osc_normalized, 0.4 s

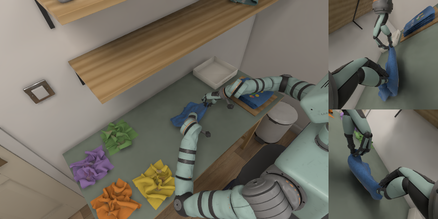R 524 -47 911, 13 7 -99, 88 46 15, 1, tips 14 35 104, 17 49 106, 4 50 104. L 500 88 898, 17 -17 -97, -68 69 -24, 0, tips 12 -41 103, 18 -51 106, 4 -53 104. Base. Camera 127 509 1720, 52 -35 -78, -63 -78 -7

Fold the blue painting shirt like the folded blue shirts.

[-0.052, -0.018, 0.246, -0.013, 0.013, 0.014, 1.00, 0.001, 0.008, -0.002, 0.000, 0.000, 0.000, 0.000, 0.000, 0.000, -0.019, -0.005, 0.206, -0.018, -0.020, 0.000, 1.00, 0.000, 0.000, 0.000, 0.000, 0.000, 0.000, 0.000, 0.000, 0.000, 0.000, 0.000, 0.000]
